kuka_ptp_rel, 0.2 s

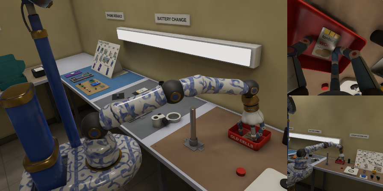R joints 8 68 2 37 -7 67 64, 737 -113 28, 14 -10 -98, 34 -93 14, 40, tips 0 -67 146, 7 4 147, -7 4 147. Torso joints 467. Base. Camera 106 -784 715, 19 87 -45, 96 -27 -12

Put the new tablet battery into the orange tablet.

PTP_REL {A1 -0.03, A2 -0.95, A3 -0.02, A4 -1.18, A5 0.12, A6 2.10, A7 -0.23}
GRIP(38.6)
